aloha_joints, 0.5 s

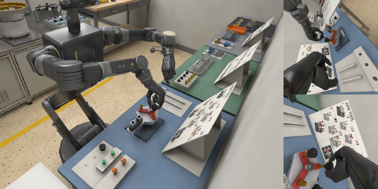R joints 110 13 -103 92 64 -72 52, 549 9 1005, 16 -31 -94, 88 47 0, 13, tips 15 27 124, 16 65 125, 6 45 63, -10 42 56, -22 42 51. L joints 74 68 -59 111 92 -61 -43, 490 263 1004, 41 11 -91, -26 97 0, 29, tips 15 -16 125, 15 -77 125, 7 -43 74, -10 -40 66, -22 -39 59. Torso joints 271. Base. Camera 847 -593 1613, -42 66 -63, 81 58 7
[1.289, 1.189, -1.027, 1.940, 1.604, -1.068, -0.758, 0.31, 0.015, -0.016, 0.125, 0.015, -0.077, 0.125, 0.007, -0.043, 0.074, -0.010, -0.040, 0.066, -0.022, -0.039, 0.059, 1.915, 0.234, -1.793, 1.611, 1.118, -1.252, 0.899, 0.14, 0.015, 0.027, 0.124, 0.016, 0.065, 0.125, 0.006, 0.045, 0.063, -0.010, 0.042, 0.056, -0.022, 0.042, 0.051, 0.271, 0.000, 0.000, 0.000]

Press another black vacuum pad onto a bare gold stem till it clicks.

[1.289, 1.189, -1.027, 1.940, 1.604, -1.068, -0.758, 0.31, 0.015, -0.016, 0.125, 0.015, -0.078, 0.125, 0.006, -0.044, 0.075, -0.010, -0.040, 0.066, -0.021, -0.039, 0.059, 1.905, 0.234, -1.797, 1.609, 1.106, -1.246, 0.903, 0.00, 0.016, 0.036, 0.121, 0.016, 0.055, 0.122, 0.006, 0.045, 0.063, -0.010, 0.043, 0.056, -0.021, 0.041, 0.051, 0.271, 0.000, 0.000, 0.001]
